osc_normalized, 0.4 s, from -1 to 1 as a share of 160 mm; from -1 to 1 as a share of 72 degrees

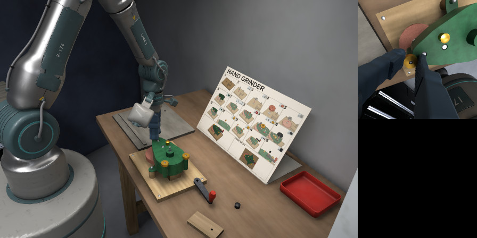R 443 -44 111, -11 -7 -99, -84 -53 13, 23. Base. Camera -213 -674 759, 66 52 -54, 62 -78 1

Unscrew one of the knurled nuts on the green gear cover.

[0.052, -0.027, 0.001, -0.001, -0.001, 0.658, 0.78, 0.000, 0.000, 0.000]
